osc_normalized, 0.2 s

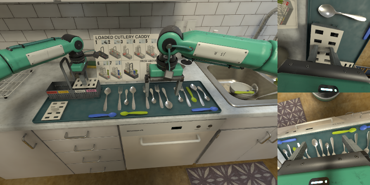R 526 -121 1100, 0 0 -100, -1 100 0, 110. L 740 260 1020, 1 0 -100, -100 -1 -1, 35. Base. Head -3 41. Camera 141 -5 1446, 75 -4 -66, -6 -100 0

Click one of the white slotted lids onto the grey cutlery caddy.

[0.000, 0.000, 0.000, 0.000, 0.000, 0.000, -1.00, 0.017, -0.002, -0.059, 0.000, 0.000, 0.000, 0.55, 0.000, 0.000, 0.000, 0.000, 0.000]
